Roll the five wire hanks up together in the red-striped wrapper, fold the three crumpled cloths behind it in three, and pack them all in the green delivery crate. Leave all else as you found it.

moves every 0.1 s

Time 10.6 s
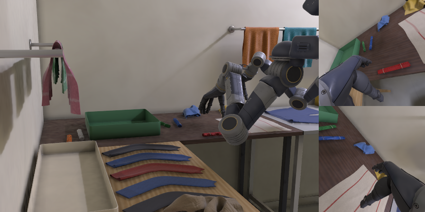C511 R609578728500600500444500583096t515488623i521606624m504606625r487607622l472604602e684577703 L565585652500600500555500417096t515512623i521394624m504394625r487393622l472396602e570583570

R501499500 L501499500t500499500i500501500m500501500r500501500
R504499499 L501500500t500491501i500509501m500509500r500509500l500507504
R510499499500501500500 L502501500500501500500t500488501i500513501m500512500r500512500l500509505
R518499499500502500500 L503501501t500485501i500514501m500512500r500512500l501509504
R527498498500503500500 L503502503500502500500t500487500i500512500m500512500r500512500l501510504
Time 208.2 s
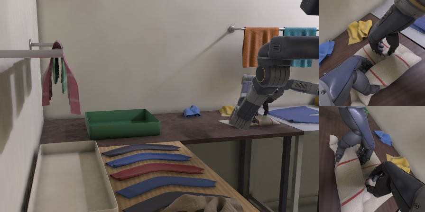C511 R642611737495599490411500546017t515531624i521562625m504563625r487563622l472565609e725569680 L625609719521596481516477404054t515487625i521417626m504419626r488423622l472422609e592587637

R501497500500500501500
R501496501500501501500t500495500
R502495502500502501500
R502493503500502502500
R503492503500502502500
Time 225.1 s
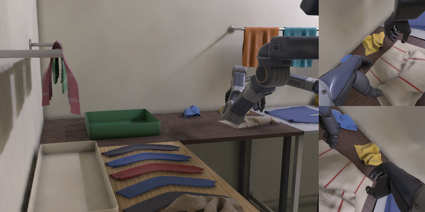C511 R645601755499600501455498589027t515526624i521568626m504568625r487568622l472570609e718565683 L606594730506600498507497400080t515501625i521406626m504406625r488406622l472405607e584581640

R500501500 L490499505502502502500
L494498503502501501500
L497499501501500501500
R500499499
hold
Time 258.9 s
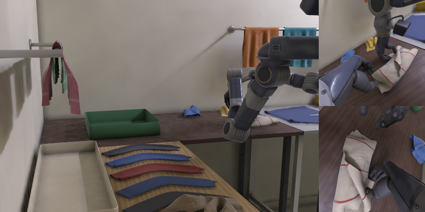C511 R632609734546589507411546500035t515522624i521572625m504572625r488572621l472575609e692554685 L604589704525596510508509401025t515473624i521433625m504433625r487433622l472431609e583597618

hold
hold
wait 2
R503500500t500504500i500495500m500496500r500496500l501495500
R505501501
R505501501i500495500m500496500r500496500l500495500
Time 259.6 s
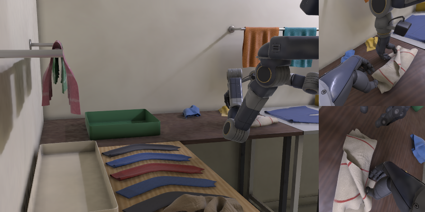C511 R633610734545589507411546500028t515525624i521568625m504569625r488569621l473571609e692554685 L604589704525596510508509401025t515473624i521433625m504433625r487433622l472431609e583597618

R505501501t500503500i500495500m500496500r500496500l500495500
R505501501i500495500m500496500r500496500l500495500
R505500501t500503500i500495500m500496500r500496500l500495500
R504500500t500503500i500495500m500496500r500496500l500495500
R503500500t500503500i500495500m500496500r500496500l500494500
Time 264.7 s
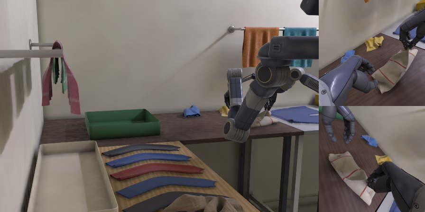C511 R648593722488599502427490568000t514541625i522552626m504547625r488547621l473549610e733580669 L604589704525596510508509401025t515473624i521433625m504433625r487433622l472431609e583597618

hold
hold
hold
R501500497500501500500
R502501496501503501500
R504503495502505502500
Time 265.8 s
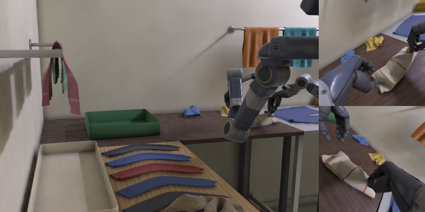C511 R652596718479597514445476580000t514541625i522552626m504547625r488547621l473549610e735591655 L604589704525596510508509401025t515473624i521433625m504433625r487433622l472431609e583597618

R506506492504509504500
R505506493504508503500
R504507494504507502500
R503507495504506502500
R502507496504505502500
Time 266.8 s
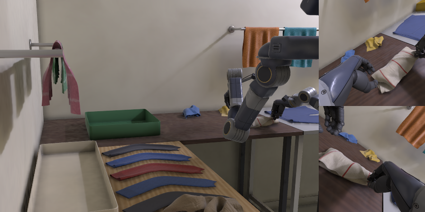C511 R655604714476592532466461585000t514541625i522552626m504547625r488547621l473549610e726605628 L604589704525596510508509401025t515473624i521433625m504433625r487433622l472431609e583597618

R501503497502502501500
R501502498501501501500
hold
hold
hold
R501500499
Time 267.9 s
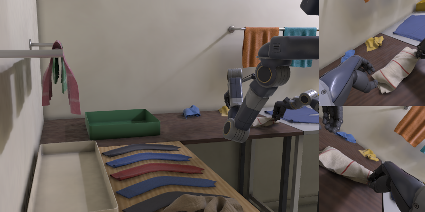C511 R657605714476591534468459585000t514541625i522552626m504547625r488547621l473549610e722606621 L604589704525596510508509401025t515473624i521433625m504433625r487433622l472431609e583597618

R505502499
R505501499
R504501499
R503501499
hold
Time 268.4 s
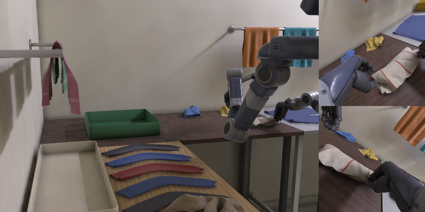C511 R659606714476591534467459585000t514541625i522552626m504547625r488547621l473549610e719607617 L604589704525596510508509401025t515473624i521433625m504433625r487433622l472431609e583597618

hold
hold
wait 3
Lt500501500i500499500m500499500r500498500l500498500
Rt502509498i499496499m500503501r499507502l497506501 Lt500510500i500490500m500490500r500489500l500489500
Rt500483503i500521504m499527505r497528505l494525503 Lt500518500i500482500m500484500r500484500l500482500
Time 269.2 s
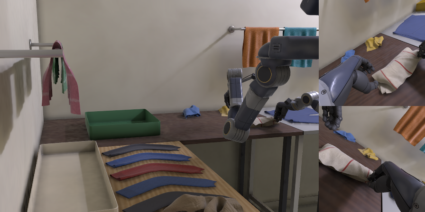C511 R659606714476591534467460585000t514541625i522553627m504549626r487551623l471553610e719607617 L604589704525596510508509401037t515479624i521427625m504427626r487426622l472424610e583597618

R501500498t500456501i500539502m499550502r498546503l498545497 L501500500500499499500t500524500i500476500m500481500r500478500l499478497
Rt501449498i499543499m500549498r501544499l501540494 L502500500t500526500i500475500m500477500r500478501l500479494
R501500498i499528497l505525492 L502499500499499499500t500520499i500481499m500478499r500479499l500485494
R502500497i500517496m501512497r502513497l503512495 L502499500499498499500m500486499r500487499
R502500497499500500500r501506498 L502499500l500497498
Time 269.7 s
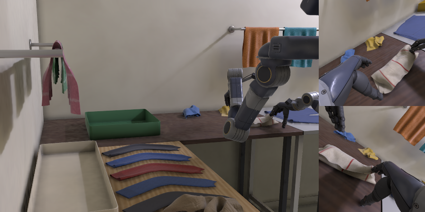C511 R659607713476591534468460586096t515490624i521602626m504603626r488602623l471601604e717607615 L605589705526596510511507401096t515510624i521396625m504397625r487396622l472398603e583596619

R501501497r500504498 L502500500499498499500
R502501497499500499500l500501499 L503499500499498499500
R502501496498500499500 L503499500499497499500
R503501495497500499500 L503499501499497499500
R504502494497500499500 L503500501499497498500
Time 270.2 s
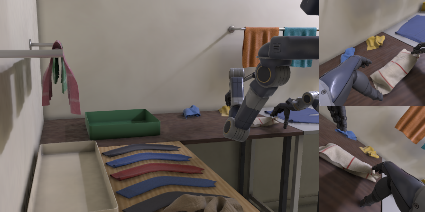C511 R660607711477593530467464587096t515489623i521604625m504604626r487605621l471603603e717607615 L606589705528596509516505401096t515510623i521396625m504396625r487395622l472397603e584596620

R504502493497500499500 L503500501499497498500
R504502493496500498500e506499504 L504499501498496498500
R504501494496500498500e511499508 L504499502498496498500
R504500494496500499500e509499507 L504499502499496498500
R503498493496500500500e510499508 L504500501499496498500
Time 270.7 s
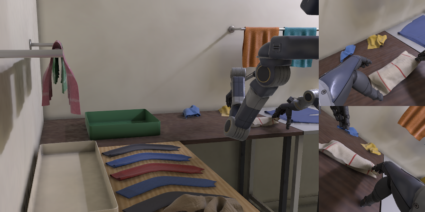C511 R662608708479595523466471589096t515489623i521604625m504604626r487605621l471603603e719607616 L608589707531595509523501403096t515510623i521396625m504396625r487395622l472397603e584595621

R502496493496500500500 L504499501498496498500
R502493495495499501500 L504499501498496498500
R500489497494499502500 L504500501498496499500
R499486500493498502500 L504500502498496499500
R497483502492498502500 L504499502499497498500
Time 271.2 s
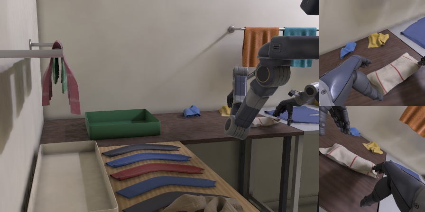C511 R662603706477597512465480591096t515489623i521604625m504604626r487605621l471603603e729604629 L610589708534594507530497405096t515510623i521396625m504396625r487395622l472397603e585594624

R495481504492498502500 L503499501499497498500
R493481505492499502500 L503500500499497498500
R493483508491499502500 L503500500499497499500
R492485510492499502500 L503500500499497499500
R490487513492499502500 L502499501499498499500
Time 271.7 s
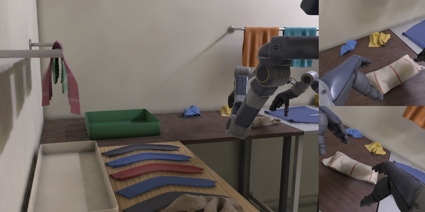C511 R658594710473596496463494593096t515489623i521604625m504604626r487605621l471603603e734594651 L612589709536593507535494407096t515510623i521396625m504396625r487395622l472397603e586594625

R489489515492499501500 L502499501499498499500
R488490516493499501500 L502499500499498499500
R488491516493499501500 L501499499499498499500
R489492514494500501500 L501499499
R491493512495500501500e495485518 L501500500500499499500
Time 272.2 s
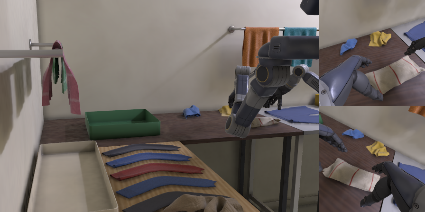C511 R652589718472594482462506592096t515489623i521604625m504604626r487605621l471603603e730585666 L613589709537593507538492408096t515510623i521396625m504396625r487395622l472397603e587594626

R494495508496500501500 L501500500
R497497505
R499498501499500500500 L501499499
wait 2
R500500499
hold
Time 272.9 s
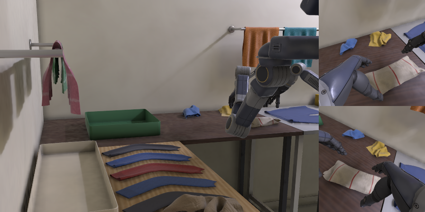C511 R650588720472594479462509592096t515489623i521604625m504604626r487605621l471603603e729581670 L613589709538592507538492408096t515510623i521396625m504396625r487395622l472397603e587594626

hold
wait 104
R499501500t500498500i500502500m500502500r500502500l500502499 L501500500t500502499i500498499m500497500r500498500l500498499
R498502501501500501500 L501502501
R495505502 L502505502501499501500t500502500m500498500
R493506503502500501500 L503507503502499501500
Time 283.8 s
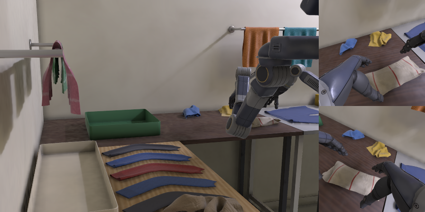C511 R649590721471594480461508592096t515487623i521605625m504606626r487607621l471605602e729582669 L614591710537593508539493408096t515513623i521394624m504394625r487393622l472395602e587594626

R492508503502499502500 L505509505503500501500
R491510504502499502500 L506510506503500501500
R489511505502500502500 L505511506503499501500
R489510505502500502500 L505511506503499501500
R491510504502500502500 L505511504
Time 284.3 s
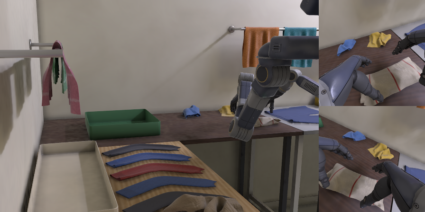C511 R643595724468593483460503592096t515488623i521605625m504606626r487607621l471605602e726584668 L616597714535593513540498408096t515512623i521394624m504394625r487393622l472395602e589596623

R492510503502500502500 L505510503502500501500
R493510502502499502500 L503510501
R495510501 L502510499
R498510499 L501509498
R500510497 L501509497
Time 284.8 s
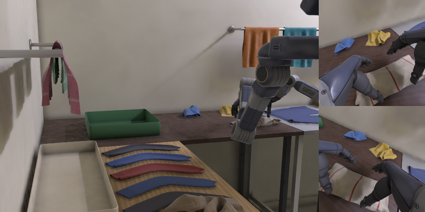C511 R641601725466593484460500591096t515488623i521605625m504606626r487607621l471605602e725587665 L618602715535593515540499408096t515512623i521394624m504394625r487393622l472395602e591598620

R501510496 L501508496
R501509496 L502508496
R501508496 L502508496
R502508496 L501508496
R502508496 L501507496
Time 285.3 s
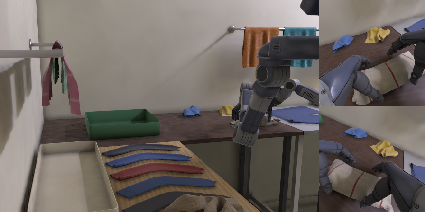C511 R641607724466593485460500591096t515488623i521605625m504606626r487607621l471605602e725590662 L618607713535593514540499408096t515512623i521394624m504394625r487393622l472395602e593600616

R502507496 L501506496
R501506496e503502496 L501505496
R501505497e503501497 L501504497
R501504497e502501498 L501503498
R501502498 L501502498
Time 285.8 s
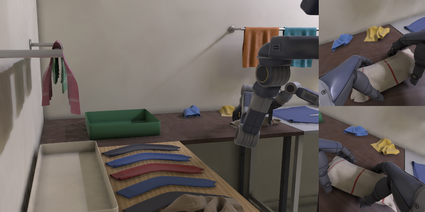C511 R642610722466593485460500591096t515488623i521605625m504606626r487607621l471605602e726591659 L619610712535593515540500408096t515512623i521394624m504394625r487393622l472395602e594601614

hold
R500500499
hold
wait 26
Rt500510502i500495501m500496500r500494500l501497502 L500500500t500491501i500510501m500506500r500505500l501504502
R500499500t500517502i500488501m500489500r500487500l501491505 Lt500484501i500517501m500513500r500512500l501509505
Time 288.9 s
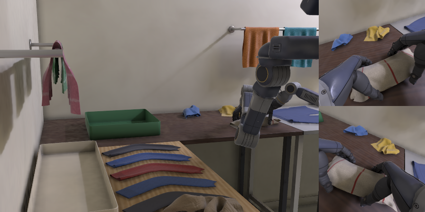C511 R642610722466593484460500591096t515490624i521603625m504605626r487605621l472604602e726592659 L619610712535593515540499408096t515510624i521397624m504395625r487395622l472396602e594602613

Rm500489500r500488500 L500499500t500485501i500516501m500513500r500512500
R499499500t500510500i500493499m500489500r500488500l500491504 L500499500t500488500i500514500m500513500r500511500
R499499500t500509499i500492499m500489499r500487500l500490503 L499499500t500487500i500513500m500512500r500512500l500509503
R500499501t500510500i500490500m500488500r500488500l500490502 Lt500488500i500506500m500512500r500512500l500511503
Rt500511500i500489500m500488500r500489500l500492501 L500500500t500499500i500502500m500511500r500512500l500509502
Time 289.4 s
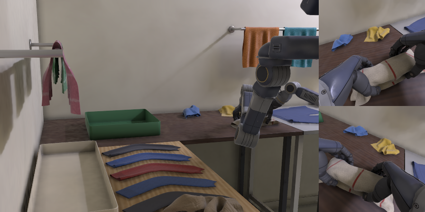C511 R642610723466593484459500591064t516506625i521584626m504585626r487586622l472586609e726591660 L619609712535593515540500408063t516493624i521417625m504413625r487417622l472413609e594601614

Rt499505500i499500500m499500500r500495500 Lt500492500i499503500m500501500r500505500l500507500
Rt499513499i500499499m500499499r500496500 Lt500490500i499504500m500501500
Rm500499499l500499500
Rt499514500i500497500r500499500
Rt499515500i500497501m500496500l500498500
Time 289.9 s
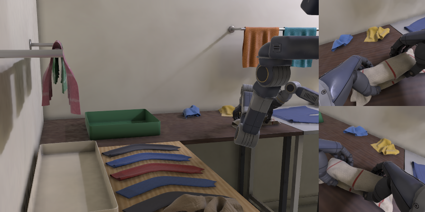C511 R642609723466593484459501591058t517510624i521581625m504585625r487585622l472583609e726591660 L619609712535593515540500408062t516492624i521417625m504413626r487420622l472418609e593601614

Rt499511500i500498500l500497500
Rt499511499i500497500m500495500 Li500504500
Rt499512499i500497500l500497500 Lr500501500
Rt499513499i500496500m500494500 L500502499
Rt499514498i500495499m500493499l500497500 Ll500501500
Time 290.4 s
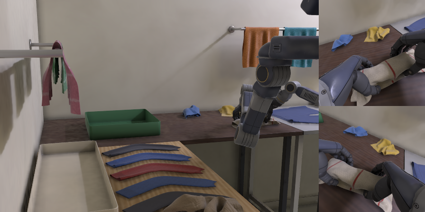C511 R642609723466593484459500591053t517513624i521578626m504584626r487585622l472580609e726591660 L619609712535593515540500408061t516491624i521417625m504413626r487420622l472418609e593601614

Rt499515498i500495499r500498500l500497500 Lm500503499
Rt498509499i500499500m500494499r500499500 Li500505500
Rt498508499m500495499 Lt499492500
Lr500501500
hold
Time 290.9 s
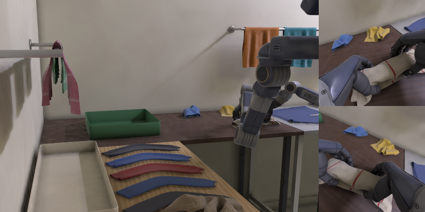C511 R642609723466593484459500591053t517513624i521578625m504583626r487584622l473579609e726591660 L619609713535593515540500408060t517491625i521418625m504414625r487421622l472419609e593601614

Rt498509500
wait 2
Rt498510499m500495499
Rt498512499i500498500m500494499r500499500
Rt499513499i500497500 Lt499491499m500503500
Rt498509500i500499500m500495500 Lt499490499i500505500r500501500
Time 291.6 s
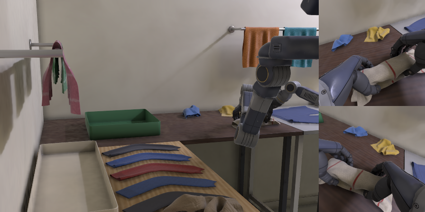C511 R642609723466593484459500591052t517513624i521577625m504583625r487584622l473579609e726591660 L619609712535593515540500408059t517490625i521418625m504414625r487421622l472419609e593601614

Rt498509499 Lt499489499i500506500m500504500l500501500
Rm500495499l500498500 Lt499488499i499507500m500505500r500502500
Rt498510499i500498500m500494499 Lt499487499i499508500m500506500l500501500
Rt498509499i500499499m500495499l500498500 Lt499486498i499508499l500502500
Lt499485498i500509499m500506499r500502500
Ri500499500 Lt499484498i500509499m500507499l500502500
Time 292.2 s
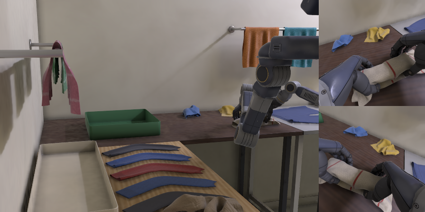C511 R642609723466593484459500591052t517513624i521577625m504583626r487584622l473579609e726591660 L619608713535592515540500408052t518485624i521421625m504415625r487423622l472421609e593601614

Lt498487499r500502500
Lt498493500i500505500m500505500r500502500l500501500
Ll500501500
hold
Ll500501500
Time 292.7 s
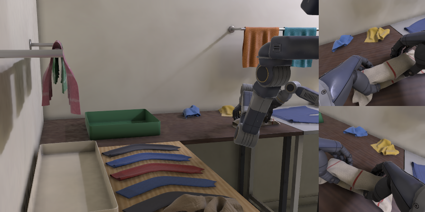C511 R642609723466593485459500591052t517513624i521577625m504583626r487584622l473579609e726591660 L618608713535592515540500408051t518486624i521422625m504416625r487425622l472423609e593601615

L501505499500500501500r500501500
R500503498503501501500 L501504498502500502500
R500501496506501503500 L502502496505500503500
R501500495509500504500 L502501495508500504500
R501499495511500504500 L502500495510500505500t498492499m500504499r500501500l500501500
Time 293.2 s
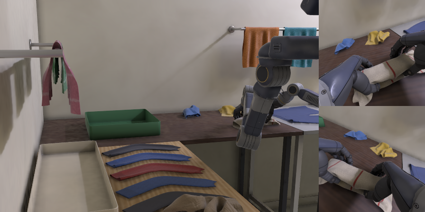C511 R642608722462592492460492591050t516514624i521577625m504581625r487584622l473578609e727594656 L619608712532592522540508409049t517484624i521424626m504418625r487425622l472424609e595603611

R502499495512500505500m500496500l500498500 L502500495512499505500i500504499r500502500l500502500
R502499495513500505500t499508500i500498500l500498500 L502500495513499505500t498493499m500504499
R502499494514500506500r500499500 L502500494514500506500
R502499494514500506500m500495499l500498500 L501500494515500507500m500503500
R502499494514500506500t499507499i500498499m500495499l500498500 L502500494515500507500i500504500m500503500r500501500
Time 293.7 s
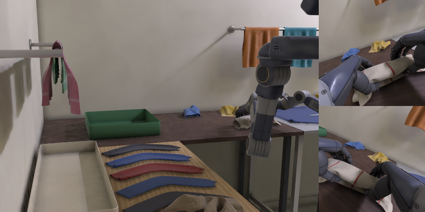C511 R643607720452587515462464585041t516520624i521576625m504577625r487583622l473575609e727602639 L620606710521586546538536415041t517480624i521425625m504422625r487427622l472425609e601607596

R502499493515500507500t499506499i500497499m500496499l500497500 L502499493515500507500t498495500r500502500l500501500
R503499493515500507500m500497500r500499500 L502499493515500507500i499504500m500502500l500502500
R503499493515500506500t499503500i500498500 L502499493515500507500r500503499l500503500
R502499493514500506500t499501500l500499500 L502500494515500506500t499498500i500502500m500502500
R502499493513500506500m500498500l500498500 L502500494514500506500t499499500i500501500r500504499l500502500
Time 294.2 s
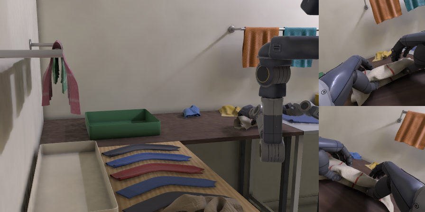C511 R644606718443575535467441574035t516524624i521573625m504574625r487582622l473573609e718607617 L621605708512574566532559426036t516478624i521429625m504424625r487429622l472428609e610607581

R502499494513500505500 L502499494512500505500l500502500
R501498495512500505500t500493500i500504500m500503500r500495500l500507500e464497472 L501499494512499505500t499500500e517496483
R501499496510500504500 L500499495511499505500e522495486
R502500496509500503500 L502499496509500504500
R502500497506500502500 L503499498505501502500r500501500
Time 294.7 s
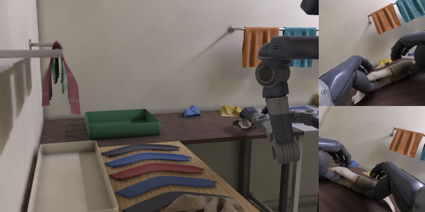C511 R644605716437560549474424560044t515517624i521576625m504577625r487578622l473579609e702606603 L621605706506560580526576441036t515478624i521430625m504425625r487432621l472430609e620605572

R501500498 L502500499
L500499499
Lt500506500i500494500m500498500r500490500l501491500
Lt500505500
Ll500493500
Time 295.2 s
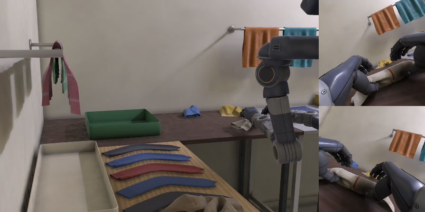C511 R645605716437560550474423559045t515517624i521576625m504577625r487577622l473579609e701606602 L622605706506560580526577441044t515483624i521424625m504423625r487423621l473422609e622604572

hold
L499500499l500499500
hold
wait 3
L500499500
L500499499
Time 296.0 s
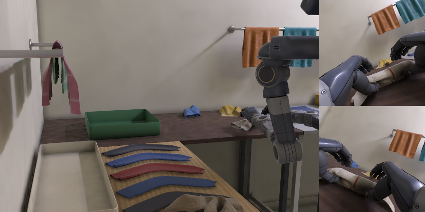C511 R645605716437560550474423559045t515516624i521576625m504577625r487577622l473579609e701606602 L621605706506560580526577441045t515483624i521424625m504423625r487422621l473421609e621604572

R501499498 L501499498
R501498497499500500500 L501498497499500500500
R502497495498500499500 L502498495498500499500
R502497494 L502497494498500499500
R502497493498500499500 L502497492498500499500
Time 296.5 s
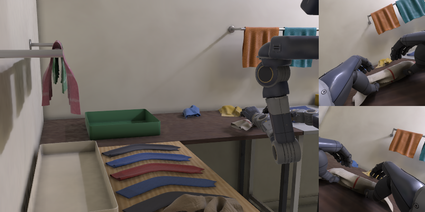C511 R645604715438561549474425560045t515516624i521576625m504577625r487577622l473579609e699605601 L622604704506561579527575439045t515483624i521424625m504423625r487422621l473421609e620604571

R503496493497500498500 L502495492497500499500
R503493493496500498500 L502493493495500498500
R502491494494500498500 L502490495493500497500
R501487496491500497500 L502487496491500496500
R501484498490500496500 L501485498490500496500
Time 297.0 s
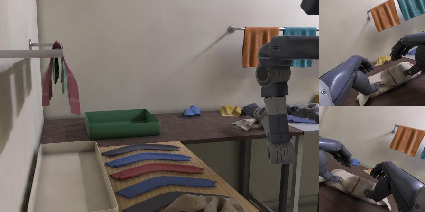C511 R646600711440568542470433568045t515516624i521576625m504577625r487577622l473579609e698605601 L623600701510569572530567432045t515483624i521424625m504423625r487422621l473421609e614605572

R502485499490500495500 L500484500490500496500
R503489499490500495500e554507537 L499485501490500496500
R504488501490500494500e572501554 L496485502489500497500
R502481506490500494500e566490570 L491483505488501498500
R503479512490502492500e546480574 L485482509486502499500
